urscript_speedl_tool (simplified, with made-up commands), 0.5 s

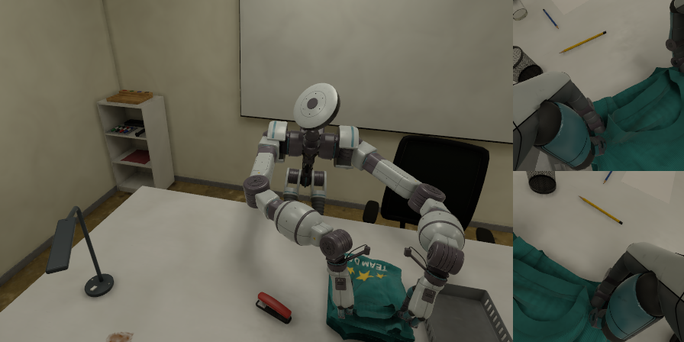R 332 944 730, 25 92 30, -15 34 -93, 0, tips 23 51 151, 28 72 154, 6 71 154. L 526 939 700, -7 92 38, 33 -34 88, 0, tips 21 -54 150, 29 -70 154, 5 -67 152. Base. Camera 1051, 1 49 87, 100 -1 0

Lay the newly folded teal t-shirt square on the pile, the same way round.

right: speedl(in_tool([-0.005, 0.005, -0.016, 0.00, 0.00, 0.00]), a=5)
right: rq_move(255)
right: set_thumb([0.000, 0.000, 0.000])
right: set_index([0.000, 0.000, 0.000])
right: set_middle([0.000, 0.000, 0.000])
left: speedl(in_tool([0.006, -0.011, -0.020, 0.00, 0.00, 0.00]), a=5)
left: rq_move(255)
left: set_thumb([0.000, 0.000, 0.000])
left: set_index([0.000, 0.000, 0.000])
left: set_middle([0.000, 0.000, 0.000])
set_base([0.000, 0.000, 0.000])
